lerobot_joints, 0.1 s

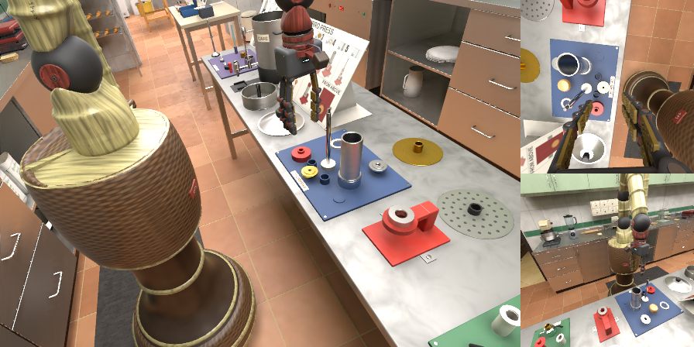R joints -5 6 31 104 0 38 -117, 529 42 198, 0 0 -100, -85 -53 0, 61. Torso joints 259. Base. Camera 518 -597 584, -14 75 -65, 99 6 -14
{"j1.pos": -4.9, "j2.pos": 6.1, "j3.pos": 31.2, "j4.pos": 103.8, "j5.pos": -0.1, "j6.pos": 38.2, "j7.pos": -117.1, "grip.pos": 46, "t1.pos": 259.5, "forward.pos": 0.0, "left.pos": 0.0, "turn_left.pos": 0.0}

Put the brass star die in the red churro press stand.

{"j1.pos": -5.0, "j2.pos": 10.3, "j3.pos": 34.0, "j4.pos": 102.5, "j5.pos": -0.1, "j6.pos": 32.4, "j7.pos": -116.8, "grip.pos": 46, "t1.pos": 259.4, "forward.pos": 0.0, "left.pos": 0.0, "turn_left.pos": 0.0}
